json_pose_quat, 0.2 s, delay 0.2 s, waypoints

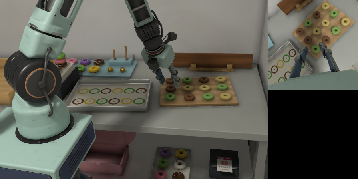R 509 -237 91, 44 -15 -89, -34 -94 -1, 52. Camera -559 -437 664, 83 27 -49, 26 -96 -8
{"arm": {"position": [0.509, -0.237, 0.091], "rotation": [0.036, 0.956, -0.168, 0.237], "gripper": 0.052}}

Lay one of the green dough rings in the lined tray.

{"arm": {"position": [0.506, -0.241, 0.062], "rotation": [0.044, 0.954, -0.180, 0.236]}}
